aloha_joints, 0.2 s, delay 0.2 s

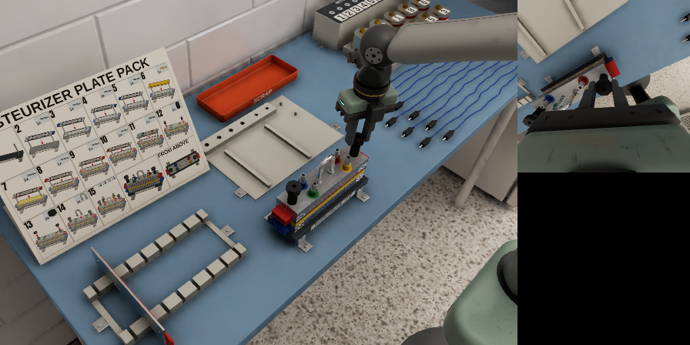R joints -12 11 3 103 -1 66 40, 477 118 1017, 0 0 -100, -40 -91 0, 29. Torso joints 433. Base. Camera 95 825 1724, 47 -50 -73, -70 -71 4
[-0.214, 0.184, 0.057, 1.800, -0.013, 1.158, 0.692, 0.26, 0.433, 0.000, 0.000, 0.000]

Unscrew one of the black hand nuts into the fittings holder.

[-0.131, 0.177, 0.149, 1.800, -0.029, 1.164, -0.208, 0.00, 0.434, 0.000, 0.000, 0.000]
